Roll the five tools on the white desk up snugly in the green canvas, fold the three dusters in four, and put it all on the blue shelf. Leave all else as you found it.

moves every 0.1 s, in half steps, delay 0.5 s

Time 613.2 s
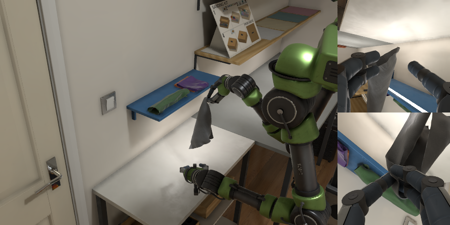C529 R548673592451576542503550413000t500495647i512504647m488505648e639698543 L531732538507544590400503507040t500529646i512472647m488472647e613693436

hold
hold
hold
hold
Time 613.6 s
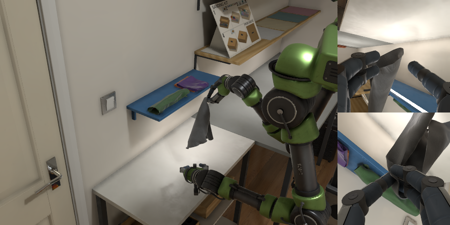C529 R548673592451576542503550413000t500495647i512504647m488505648e639698543 L531732538507544590400503507040t500529646i512472647m488472647e613693436

hold
hold
hold
hold
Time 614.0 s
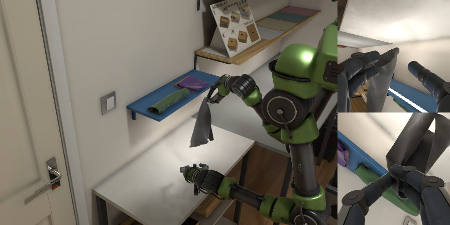C529 R548673592451576542503550413000t500495647i512504647m488505648e639698543 L531732538507544590400503507040t500529646i512472647m488472647e613693436

hold
hold
hold
hold
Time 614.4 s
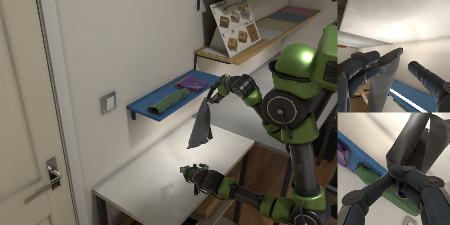C529 R548673592451576542503550413000t500495647i512504647m488505648e639698543 L531732538507544590400503507040t500529646i512472647m488472647e613693436

hold
hold
hold
hold
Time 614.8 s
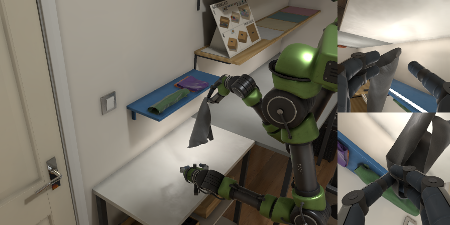C529 R548673592451576542503550413000t500495647i512504647m488505648e639698543 L531732538507544590400503507040t500529646i512472647m488472647e613693436

L508498500503498500500
L516496502503494500500
L520496503504492501500
L524494505504490501500
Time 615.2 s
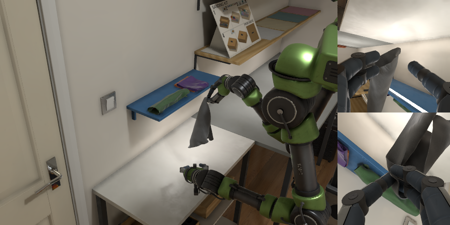C529 R548673592451576542503550413000t500495647i512504647m488505648e639698543 L531732538507544590400503507040t500529646i512472647m488472647e613693436

L527494505504488501500
L528492506504486501500
L527490505506488503500
L521490505506492503500
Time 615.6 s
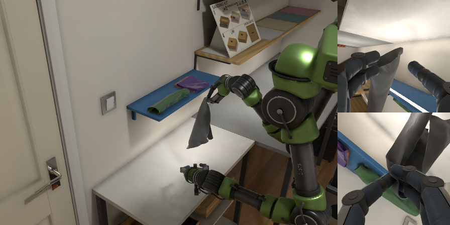C529 R548673592451576542504550413000t500495647i512504647m488505648e639698543 L532732538506543590400503505040t500529646i512472647m488472647e613693434

hold
hold
hold
hold
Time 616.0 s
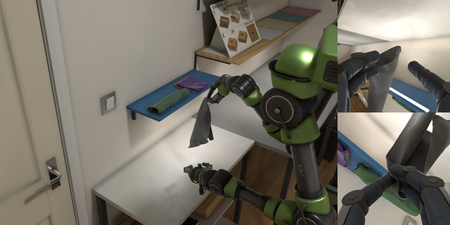C529 R548673592451576542503550413000t500495647i512504647m488505648e639698543 L535731539500541591400503498040t500529646i512472647m488472647e613691428

hold
hold
hold
hold
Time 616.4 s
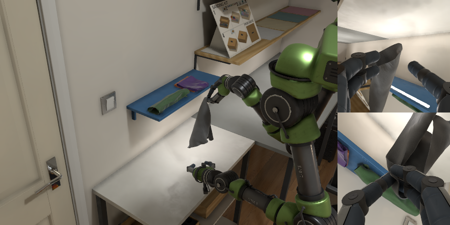C529 R548673592451576542503550413000t500495647i512504647m488505648e639698543 L537730539497540592400502496040t500529646i512472647m488472647e612690426

hold
hold
hold
hold
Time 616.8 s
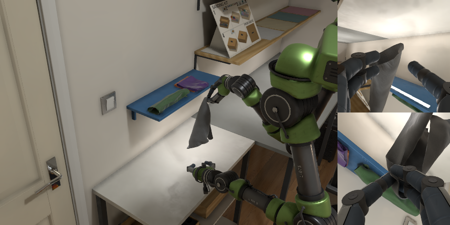C529 R548673592451576542503550413000t500495647i512504647m488505648e639698543 L537730539497540592400502496040t500529646i512472647m488472647e612690425

hold
hold
R500498500 L503498503500496500500
R497498500 L506496506500494500500
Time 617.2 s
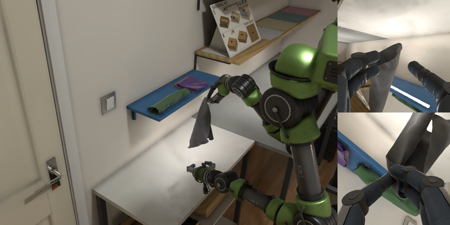C529 R548673592451576542503550413000t500495647i512504647m488505648e639698543 L537730539497540592400502496040t500529646i512472647m488472647e612690426

R496498501 L507494510501494501500
R493498501 L507492510501492501500
R493498501 L508492511501492501500
R493498501 L507490513501488501500
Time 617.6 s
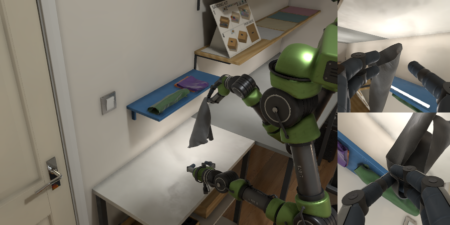C529 R548673592451576542503550413000t500495647i512504647m488505648e639698543 L537730539497540592400502496040t500529646i512472647m488472647e612690425

R493498501 L508490514501488501500
R491498503 L507488516501486501500
R487498501 L511486520503482503500
R483500503 L514484526503478503500
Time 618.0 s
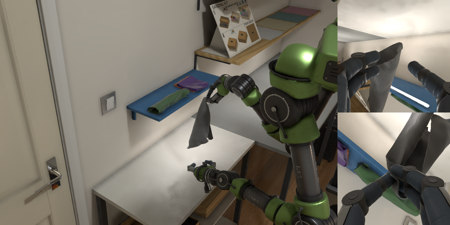C529 R547673592451576542504550413000t500495647i512504647m488505648e638698544 L538730541494539592400502492040t500529646i512472647m488472647e610690423

R480500503 L521482530506476503500
R482500501 L525480532507474504500
R480498500501498499500 L531480532510474504500
R482498498 L533482532511476506500
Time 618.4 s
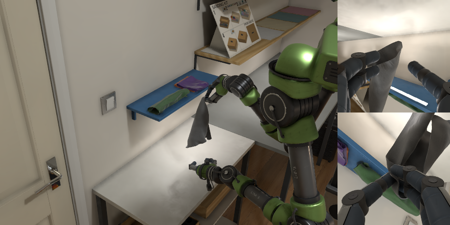C529 R546673593451576542503550413000t500495647i512504647m488505648e636697544 L538728543487539591401501486040t500529646i512472647m488472647e605691421

R483498497501496499500 L535484530513476504500
R486498497501496499500 L533484529513476504500
R489498497 L532488525510480504500
R489498497 L528488520508484503500
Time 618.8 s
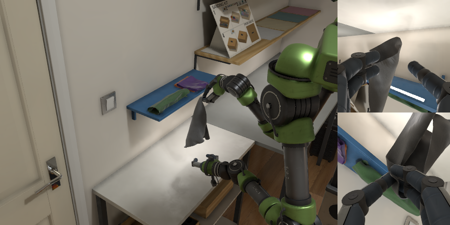C529 R542673593451576542504550413000t500495647i512504647m488505648e634697544 L541726548475537590404500473040t500529646i512472647m488472647e594692421

L518492513
hold
L506498503
hold
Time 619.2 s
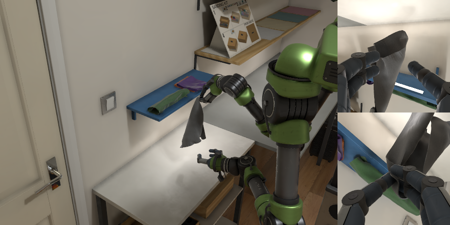C529 R539673593451577541506550414000t500495647i512504647m488505648e632696544 L545723552463530588408500461040t500529646i512472647m488472647e586695426

hold
hold
hold
hold
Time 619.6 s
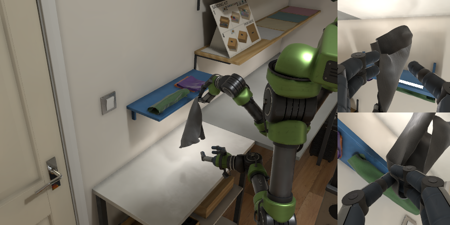C529 R538673593451577541506550414000t500495647i512504647m488505648e631696544 L548722555458527586410500456040t500529646i512472647m488472647e584696429

hold
hold
hold
hold
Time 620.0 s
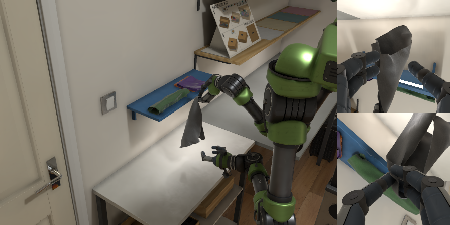C529 R538673593451577541506550414000t500495647i512504647m488505648e631696544 L548722555458527586410500456040t500529646i512472647m488472647e584696429

hold
hold
R500498497 L500498497500498500500
R497498494500502500500 L499500496500496500500
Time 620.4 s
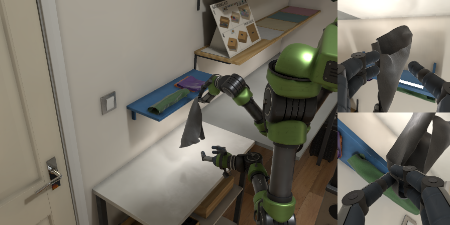C529 R538673593451577541506550414000t500495647i512504647m488505648e631696544 L548722555458527586410500456040t500529646i512472647m488472647e584696429

R490498487500504500500 L493500493501494501500
R483498483500506500500 L489502491501490501500
R476500476501510499500 L483504488501486501500
R471498473500512500500 L479504487501484501500
R465498467500514500500 L476506484501480501500
R461498463500514500500 L472506483503478503500
R455498457500516500500 L469506483503474503500
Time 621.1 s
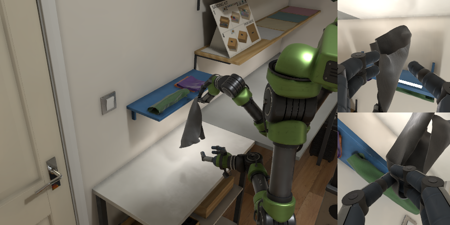C529 R537673592451577542505550414000t500495647i512504647m488505648e629696544 L547722554456527586411500454040t500529646i512472647m488472647e584696429

R451498455500518500500 L466506482503474503500
R448498452500520500500 L465502484503472503500
R446498452500520500500 L462502484501470504500
R444498451500522500500 L462500487501470504500
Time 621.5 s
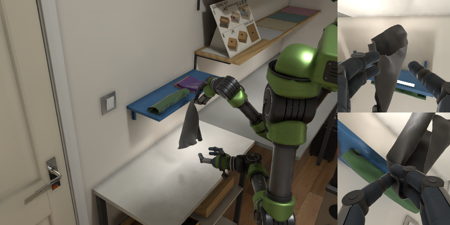C529 R532673588454577545500550414000t500495647i512504647m488505648e623694542 L544723552448526581416500446040t500529646i512472647m488472647e585696431

R444498448500522500500 L462498489503468503500
R444498448500520500500 L462496492503468503500
R446498450500520500500 L462494495504468504500
R447496451499520501500 L463490499504470504500
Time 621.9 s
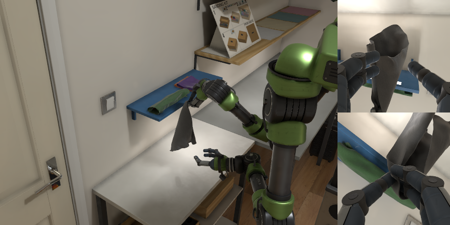C529 R524673581459577549492551414000t500495647i512504647m488505648e614690539 L538724549437524574424500435040t500529646i512472647m488472647e585697435

R448496452500520503500 L465488501503472503500
R450496454499518501500 L467488504503472503500
R454498458500518500500 L470488504503474503500
R458498460500516500500 L472488505503476503500
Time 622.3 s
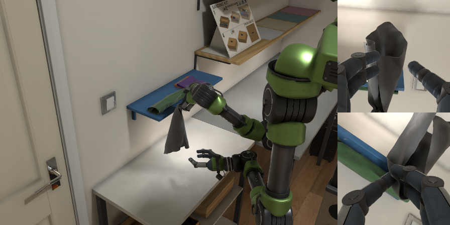C529 R515673573465577554482551416000t500495646i512504647m488505648e604684535 L531724547425522562436499423040t500529646i512472647m488472647e586699442

R464498465500514500500 L474488505501478501500
R468498470500512500500 L479490504501482501500
R474498476499510501500 L484490504501484501500
R482498481499508501500 L489492503500488503500
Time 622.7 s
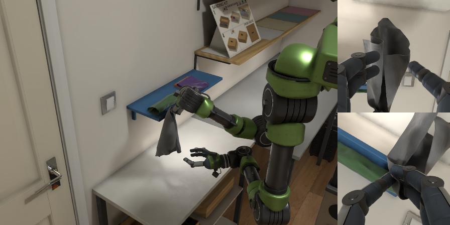C529 R507673566471577557473550418000t500495646i512504647m488505648e595676531 L525723547416519551448500414040t500529646i512472647m488472647e586700450

R490498487
R496498493 L496496501
R500498497500502500500 L500498500500498500500
L501498501
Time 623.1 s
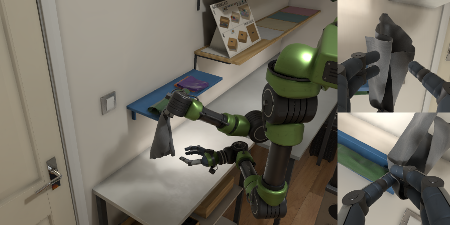C529 R501673560475577559467551421000t500495646i512504647m488505648e588669528 L520721547410518541459500409040t500529646i512472647m488472647e585700456

hold
hold
hold
hold
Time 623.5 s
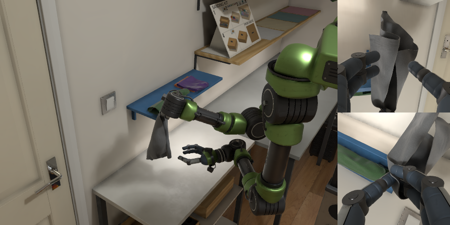C529 R499673558477577560464550421000t500495646i512504647m488505648e586666527 L519720548409517537462500407040t500529646i512472647m488472647e585700458

hold
R506496500
hold
hold
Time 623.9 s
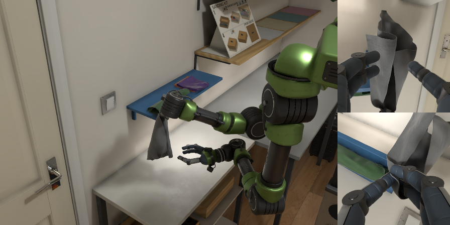C529 R498673558477577560464550422000t500495646i512504647m488505648e586666527 L519720548409518537463500407040t500529646i512472647m488472647e585700459

R504498501
hold
hold
hold
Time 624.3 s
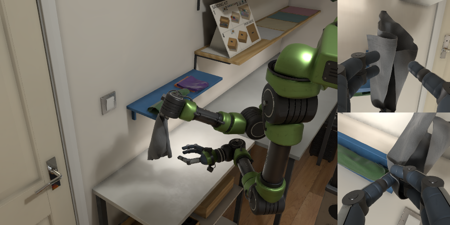C529 R499673558477577560464550422000t500495646i512504647m488505648e586666527 L519720548409518537463500407040t500529646i512472647m488472647e585700459

hold
hold
hold
hold
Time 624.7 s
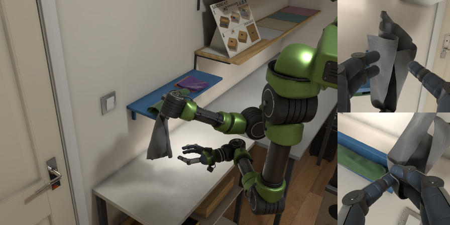C529 R499673558477577560464550422000t500495646i512504647m488505648e586666527 L519720548409518537463500407040t500529646i512472647m488472647e585700459

hold
hold
hold
hold
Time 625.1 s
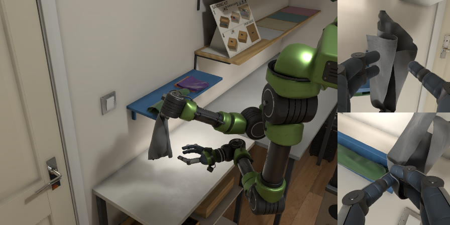C529 R499673559477577560464550422000t500495646i512504647m488505648e586666527 L519720548409518537463500407040t500529646i512472647m488472647e585700459

hold
L500490500501498501500
L496480499t500499500
L493470498501496504500
L490464498503496506500i500501500m500501500
L490460498501494507500
L489456497503494509500
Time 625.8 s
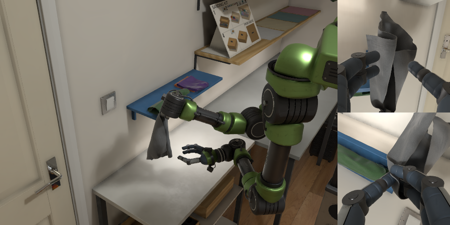C529 R499673559477577560464550422000t500495646i512504647m488505648e586666527 L519720548409518537463500407040t500529646i512472647m488472647e585700459

L489454497503494509500
L489454497503494509500t500499500
L487454498501494507500
L487454498501494507500
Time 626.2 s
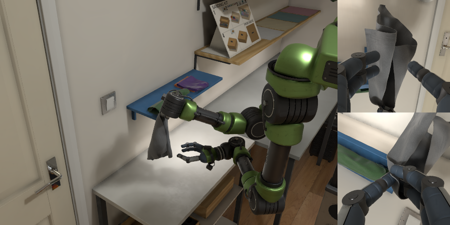C529 R499673559477577560464550422000t500495646i512504647m488505648e586666527 L517716548408515535465500407039t500528646i512473647m488473647e585700459

L483456500503494506500
L482458501503494506500
L479460501503494506500
L476462501
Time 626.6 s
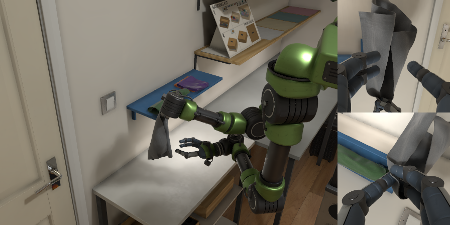C529 R499673559477577560464550422000t500495646i512504647m488505648e586666527 L515709547406511532468500405038t500528646i512473647m488473647e585700461

L472464502501496504500
L469468502
L465474504501498504500
L463480505
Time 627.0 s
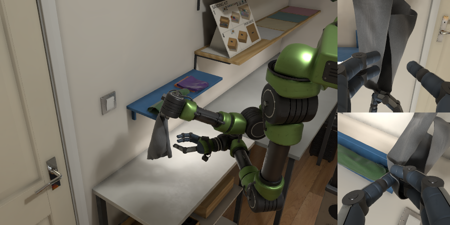C529 R499673559477577560464550422000t500495646i512504647m488505648e586666527 L512703547405508529471500404037t500527646i512473647m488473647e584700463

L462486504
L463492505
L467496504
L472498502
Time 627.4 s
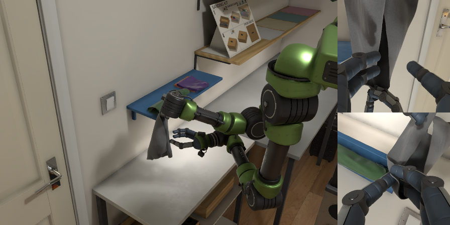C529 R499673559477577560464550422000t500495646i512504647m488505648e586666527 L507697547404506527473500404037t500527646i512473647m488473647e584699465

L482496501
hold
L499498501
hold
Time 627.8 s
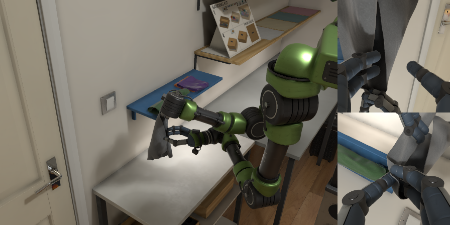C529 R499673559477577560464550422000t500495646i512504647m488505648e586666527 L501695548404505527473500404037t500527646i512473647m488473647e582699467

hold
L503498500
hold
hold
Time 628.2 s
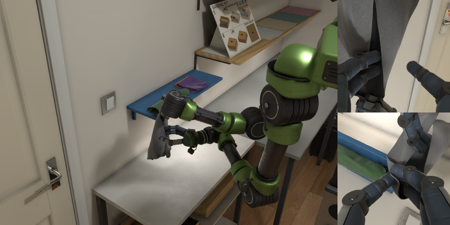C529 R499673559477577560464550422000t500495646i512504647m488505648e586666527 L498695548404505527473500404037t500527646i512473647m488473647e582699468

hold
hold
L500502494
L496504490
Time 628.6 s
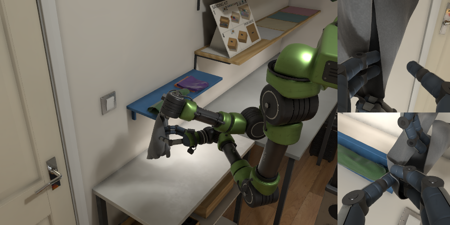C529 R499673559477577560464550422000t500495646i512504647m488505648e586666527 L497695548404505527473500404037t500527646i512473647m488473647e582699468

L495508486
L493512484
L496516484
L499520484
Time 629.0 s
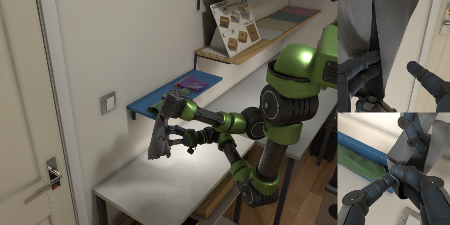C529 R499673559477577560464550422000t500495646i512504647m488505648e586666527 L497695548404505527473500404037t500527646i512473647m488473647e582699468

L503524486
L506528486
L509528489499500499500
L509528492
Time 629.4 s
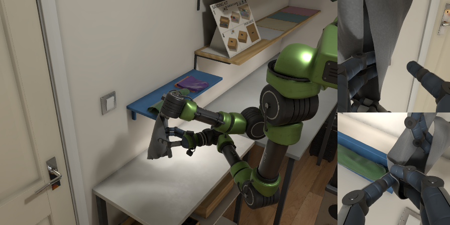C529 R499673558477577560464550422000t500495646i512504647m488505648e586666527 L496697546404505527473500404037t500527646i512473647m488473647e582699466

L510528493499500496500
L510530493499500496500
L510530493499500496500
L510530493499500496500
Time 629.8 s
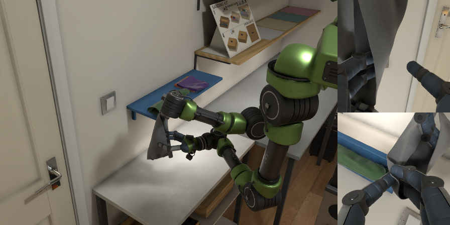C529 R499673559477577560464550422000t500495646i512504647m488505648e586666527 L496701543404505527473500404037t500527646i512473647m488473647e583699464

L510530496499500496500
L510530496499500496500
L511528497499500496500
L510528499499500496500
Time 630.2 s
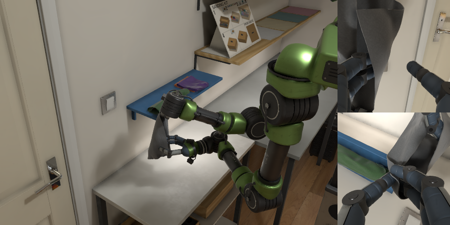C529 R499673559477577560464550422000t500495646i512504647m488505648e586666527 L497706542404507527473500404037t500527646i512473647m488473647e583700462

L510524499499500496500
L507520499499500496500
hold
L504506499
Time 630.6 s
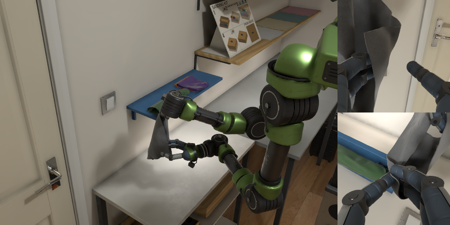C529 R499673558477577560464550422000t500495646i512504647m488505648e586666527 L498711542404509527473500404037t500527646i512473647m488473647e584700462

hold
hold
hold
L506502500t500499500i500501500
